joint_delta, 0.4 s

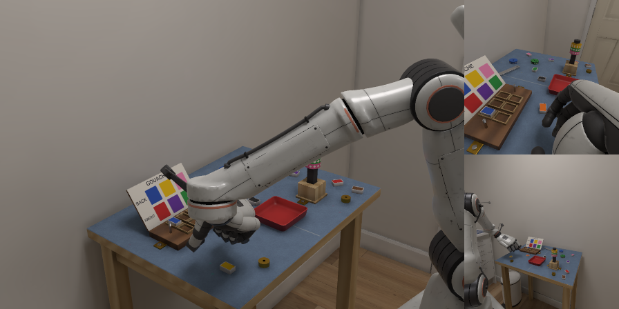R joints -54 11 109 -74 90 134, 512 292 59, 48 10 -87, 21 -98 1, 22, tips 24 36 155, 24 97 156, 9 62 105, -14 58 92, -31 56 83. Torso joints 340. Camera -340 874 739, 72 -56 -42, -62 -78 -3

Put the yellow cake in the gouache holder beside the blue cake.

R431462578508515566501t500499499i500500500m500500500r500500500l501499502
